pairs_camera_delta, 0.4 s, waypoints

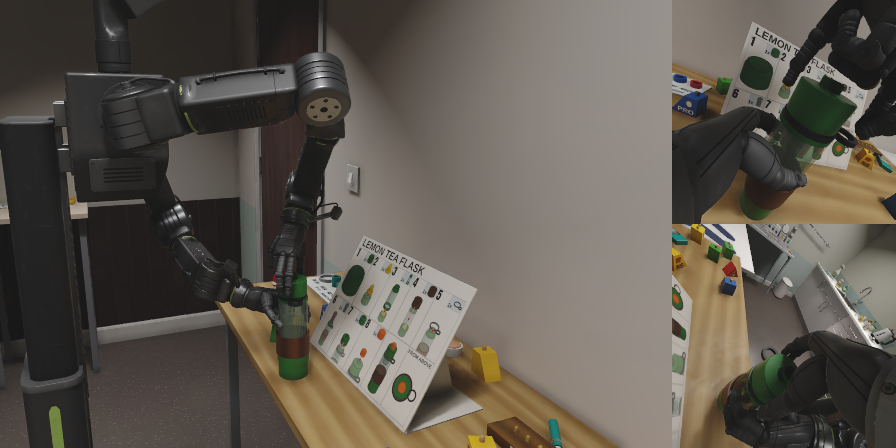R -88 118 1108, -1 97 24, -29 23 -93, 72, tips 13 -3 105, 20 82 105, 5 82 105, -8 34 55, -18 33 50. L -89 199 1129, 59 57 -58, -76 14 -63, 55, tips 13 -6 105, 20 -73 105, 5 -74 105, -8 -36 47, -18 -35 43. Base. Camera 586, 2 -97 -24

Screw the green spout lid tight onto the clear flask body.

R: position x=+0 y=+0 z=+0 rotation rx=+0.1 ry=-0.2 rz=+0.1 grip=-6 thumb thumb_x=+0 thumb_y=+4 thumb_z=+0 index index_x=+0 index_y=-5 index_z=+0 middle middle_x=+0 middle_y=-5 middle_z=+0 ring ring_x=+0 ring_y=+0 ring_z=-1 little little_x=+0 little_y=+0 little_z=-1 | L: position x=+0 y=+0 z=+0 rotation rx=-0.1 ry=+0.0 rz=+0.1 grip=-15 thumb thumb_x=+2 thumb_y=-32 thumb_z=-6 index index_x=-1 index_y=+15 index_z=-1 middle middle_x=+1 middle_y=+17 middle_z=-3 ring ring_x=+0 ring_y=+1 ring_z=+0 little little_x=+0 little_y=+0 little_z=+0
